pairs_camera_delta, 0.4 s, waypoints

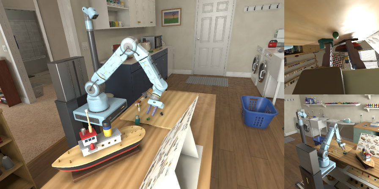R 41 115 1015, -41 88 -22, 76 20 -62, 32. Base. Camera 1390, -6 -92 -39

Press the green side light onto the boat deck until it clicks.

position x=-2 y=+23 z=-1 | base forward=+0 left=+0 turn_left=+0.0
